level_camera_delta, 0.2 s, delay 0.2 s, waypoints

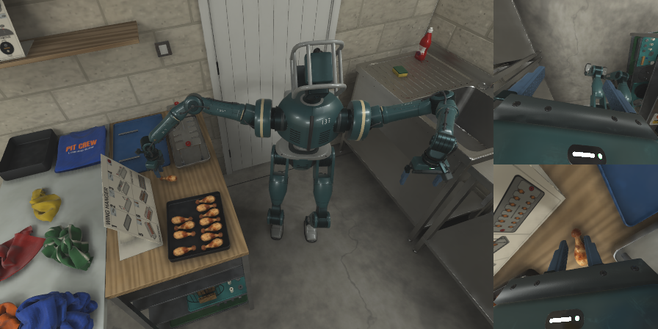R -525 1118 996, 0 100 -1, 12 1 99, 31. L 617 900 703, 0 100 0, -99 0 11, 110. Base. Camera 1998, -4 73 68, 100 6 0

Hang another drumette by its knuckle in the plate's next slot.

R500535500500499500500 L500499500 B500500500
